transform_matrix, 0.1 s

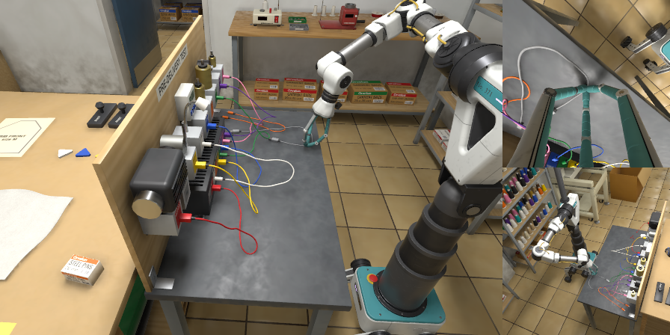R 371 -400 14, 25 3 -97, -13 99 0, 0, tips 0 -3 201, 2 5 200, -5 3 201. Base. Camera 561 629 740, 3 -77 -64, -100 -4 1
matrix: -0.960 -0.127 0.251 0.371 -0.124 0.992 0.029 -0.400 -0.253 -0.003 -0.968 0.014; gripper: 0.000; thumb: 0.000 -0.003 0.201; index: 0.002 0.005 0.200; middle: -0.005 0.003 0.201
base: 0.000 0.000 0.000

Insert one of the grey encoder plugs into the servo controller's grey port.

matrix: -0.965 -0.092 0.244 0.349 -0.089 0.996 0.024 -0.381 -0.245 0.002 -0.970 0.013; gripper: 0.022; thumb: 0.000 0.016 0.193; index: -0.015 -0.009 0.191; middle: 0.016 -0.010 0.191
